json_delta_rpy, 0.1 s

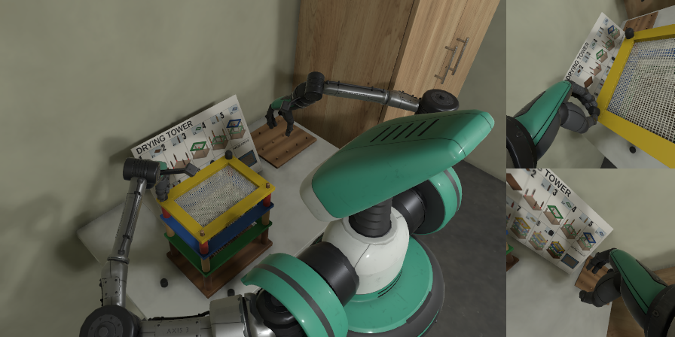R 510 -303 265, -4 1 -100, 100 2 -4, 46, tips 15 16 125, 24 77 125, 6 77 125, -10 41 66, -22 39 60. L 513 146 299, 0 0 -100, -79 62 0, 12, tips 13 -34 123, 25 -60 125, 7 -61 125, -10 -43 56, -22 -42 51. Base. Camera -162 498 1139, 49 -50 -71, -70 -71 2

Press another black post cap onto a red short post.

{"right": {"grip": 0.48}, "left": {"position": {"x": -0.1, "y": 0.0, "z": -3.3}, "grip": 0.00, "middle": {"middle_x": -0.2, "middle_y": 1.0, "middle_z": -1.0}}}
